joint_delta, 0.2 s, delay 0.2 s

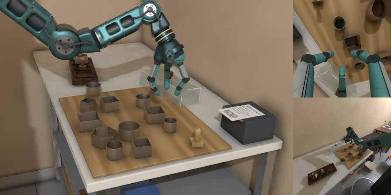R joints 53 39 75 -27 -84 -140, 370 -467 106, 1 0 -100, 14 99 0, 51, tips 0 -34 152, 29 17 152, -29 17 153. Torso joints 667. Camera -629 -808 541, 85 35 -40, 39 -92 2

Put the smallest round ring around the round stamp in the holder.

R587496465496533517501t500500500i500500500m500500500
